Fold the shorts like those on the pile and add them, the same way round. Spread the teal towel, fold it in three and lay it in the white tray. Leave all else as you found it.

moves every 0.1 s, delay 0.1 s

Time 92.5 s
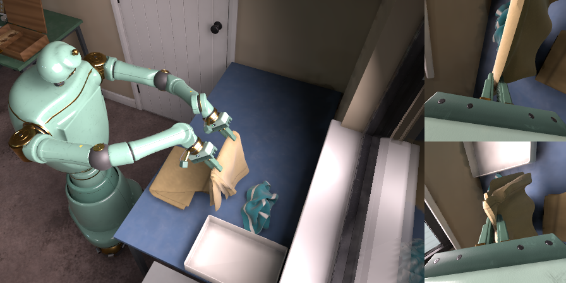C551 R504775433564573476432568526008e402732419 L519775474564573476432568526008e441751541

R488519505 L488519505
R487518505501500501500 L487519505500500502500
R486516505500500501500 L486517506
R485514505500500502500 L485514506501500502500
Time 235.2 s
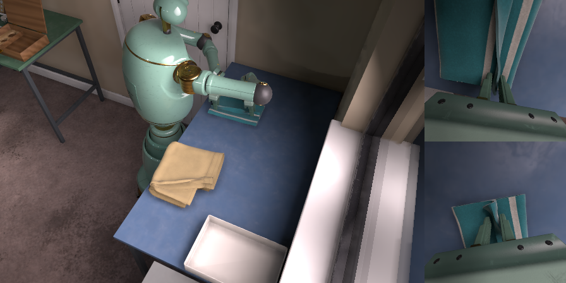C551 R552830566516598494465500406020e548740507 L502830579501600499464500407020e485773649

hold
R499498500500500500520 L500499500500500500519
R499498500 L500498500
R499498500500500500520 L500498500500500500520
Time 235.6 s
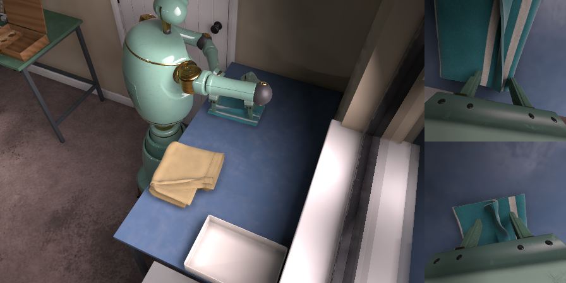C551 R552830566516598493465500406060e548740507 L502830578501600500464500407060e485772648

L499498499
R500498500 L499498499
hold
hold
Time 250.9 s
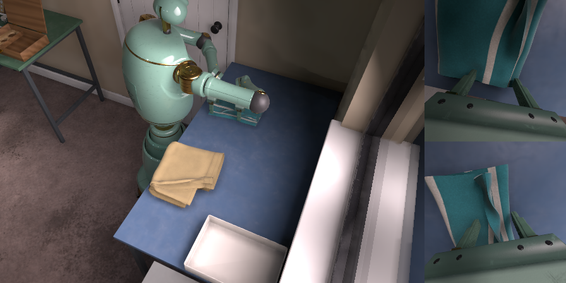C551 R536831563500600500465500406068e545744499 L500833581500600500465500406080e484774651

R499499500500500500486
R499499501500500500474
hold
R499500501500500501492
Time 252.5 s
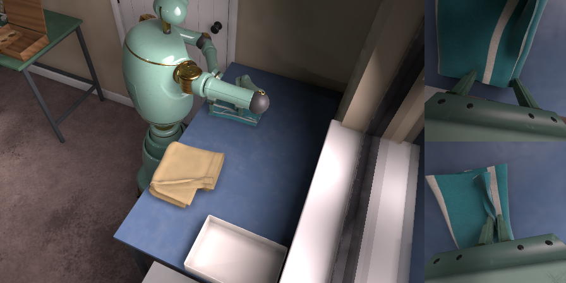C551 R535830563500600501465500406006e544744498 L500833581500600500465500406080e484773651

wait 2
R501500500
hold
R502500499500500500506
R504499499
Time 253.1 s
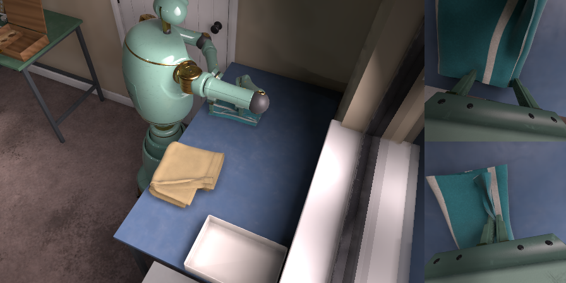C551 R536830563500600501465500406006e544744498 L500833581500600500465500406080e484773651

R505499498499500500496
R506500498
R506500498
R505500498
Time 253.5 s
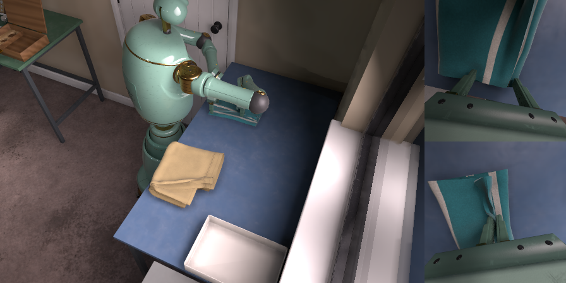C551 R538830563499600500465500406007e544744498 L500833581500600500465500406080e484773651

R505500498
R506500498
R506499498
R505499498500500499500
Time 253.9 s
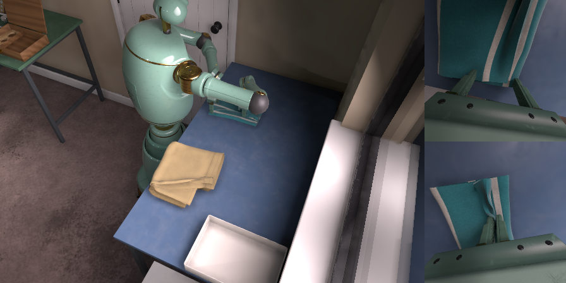C551 R540830562499600500465499406007e544743497 L500833581500600500465500406079e484773651

R505500498
R506500498
R506500498
R505500498
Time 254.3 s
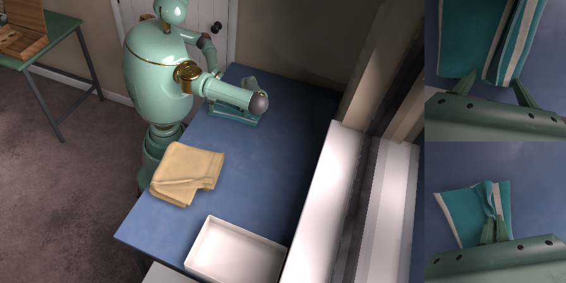C551 R543830561500600500465500406007e543743496 L500833581500600500465500406079e484773651

R503500498 L499501500
R502500499
hold
R501499499
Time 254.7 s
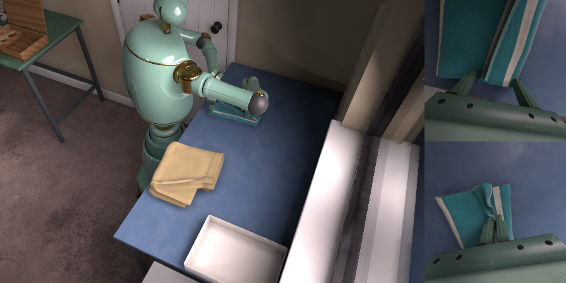C551 R544830561500600500465500406007e543743496 L500833581500600500465500406080e484773651

hold
hold
hold
hold
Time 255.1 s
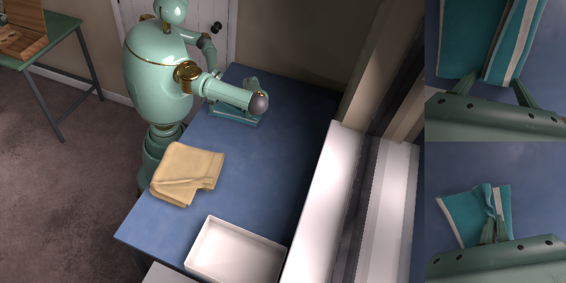C551 R544830560500600500465500406007e543743496 L500833581500600500465500406080e484773651

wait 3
R499500500500500500497
R497500500
R495500501
R494499502
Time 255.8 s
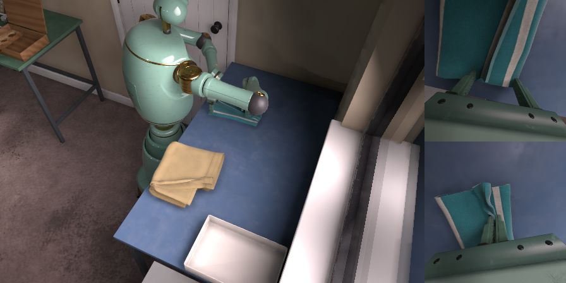C551 R544830561500600500465500406005e543743496 L500833581500600500465500406080e484773651

R493498503
R492497503499500499508
R493495505
R494493506
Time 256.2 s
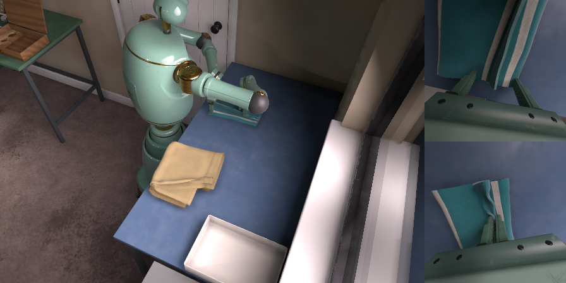C551 R541829562501600499465499406005e544743497 L500833581500600500465500406080e484773651

R496492506e503493505
R497492506
R499492506
R500493506
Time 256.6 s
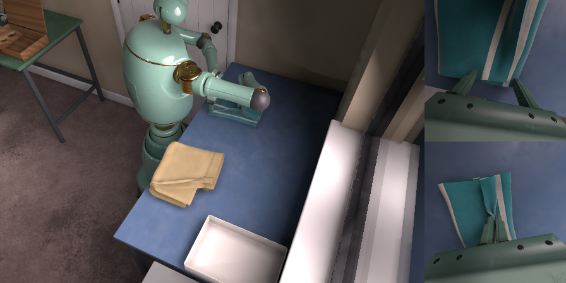C551 R539826565501600499465499406005e545741499 L500833581500600500465500406080e484774651

R500493506
R500492507
R501492507
R501493507
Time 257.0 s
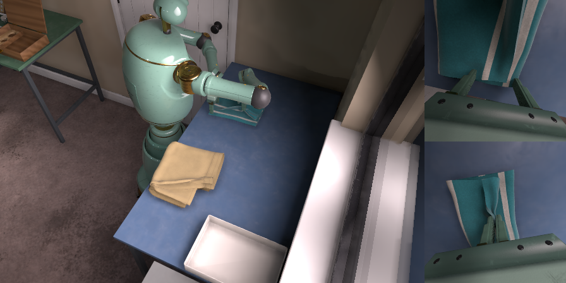C551 R540823567501600499465499406005e546740501 L500833581500600500465500406080e484774651

R501493507
R502493508
R502494508
R502495506
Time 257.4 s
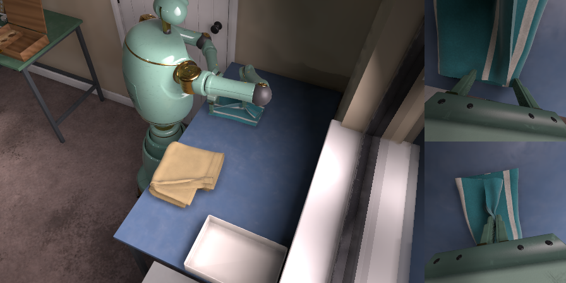C551 R540820571501600499465499406005e547738504 L500833581500600500465500406080e484774651

R501496504
R500497503
hold
hold
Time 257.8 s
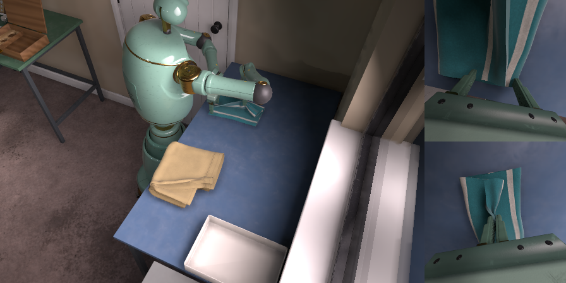C551 R541819572501600499465499406005e547737506 L500833581500600500465500406080e484774651

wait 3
R500499501
R501499503
R501498507
R501497509501500500500
R502496509
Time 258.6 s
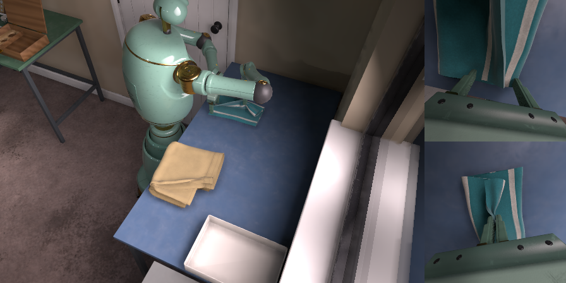C551 R541818574500600499465499406005e548737507 L500833581500600500465500406080e484774651

R502496509
R501496510
R501497510
R502497509
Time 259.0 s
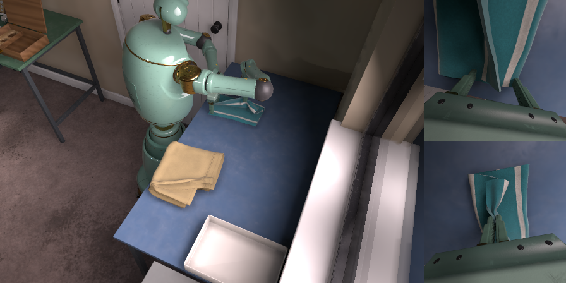C551 R542817578500600500465500406005e549737511 L500833581500600500465500406080e484774651

R502497508501500501500
R501497507
R500498505
hold
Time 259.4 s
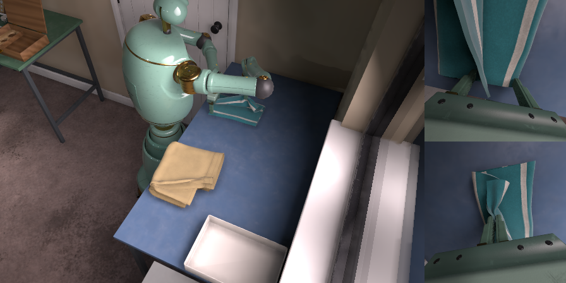C551 R543816582499600501465500406005e549737514 L500833581500600500465500406080e484774651

hold
R500499500
hold
hold
hold
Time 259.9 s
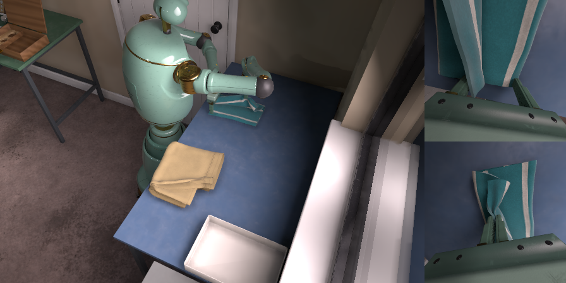C551 R543815582499600501465500406005e550736514 L500833581500600500465500406080e484774651

L500500500499500500488
L501498503
L501495505500500500490
L502494506500500500490
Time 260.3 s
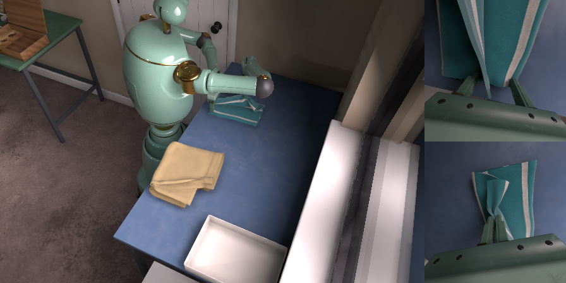C551 R543815582499600501465500406005e550736514 L500833582500600500465500406058e484773652

L502494506500500501490
L502494507500500501490
L503493508500500500490
L503493508500500500477
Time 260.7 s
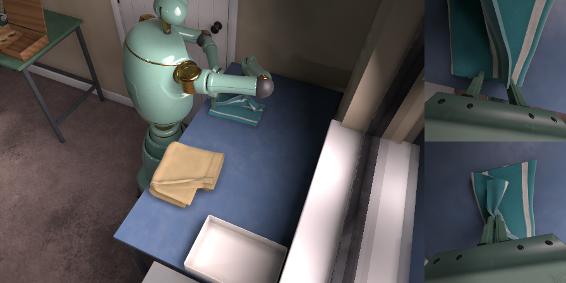C551 R543815582499600501465500406005e550736514 L501830585499600500465500406038e484771654

L503494508500500500479
L502495507
L502497505500500500493
L502498504
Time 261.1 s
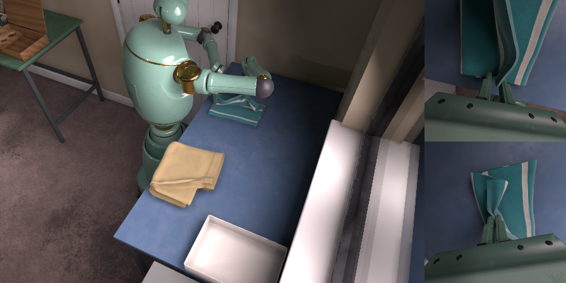C551 R543815582499600501465500406005e550736514 L502828588500600500465500406009e484769658

L501498504500500500497e498502503
L500498503
L500499503500500500495
L501499502
